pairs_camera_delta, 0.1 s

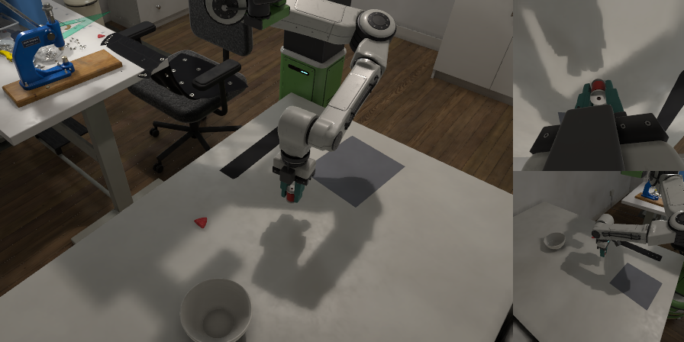R 92 59 1123, 0 72 69, -86 -35 37, 27. Camera 1690, 0 -72 -70

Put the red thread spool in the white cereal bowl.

position x=-24 y=+18 z=-43 rotation rx=+0.0 ry=-1.8 rz=-1.7 grip=-27
